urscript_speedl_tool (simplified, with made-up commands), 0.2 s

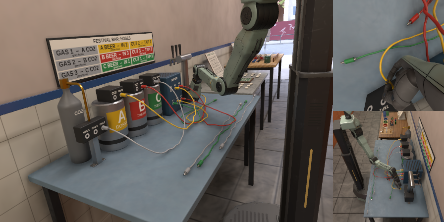R 183 444 1699, -1 44 90, -26 87 -43, 2, tips 22 41 128, 26 69 131, 8 54 75, -14 52 67. Base. Camera 1309, -3 31 95, 100 9 0

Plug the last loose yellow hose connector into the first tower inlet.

speedl(in_tool([-0.015, 0.008, 0.006, 0.01, -0.01, -0.03]), a=5)
rq_move(255)
set_thumb([-0.002, -0.030, 0.017])
set_index([-0.004, 0.030, 0.018])
set_middle([0.000, 0.000, 0.000])
set_ring([0.000, 0.000, -0.005])
set_base([0.000, 0.000, 0.00])
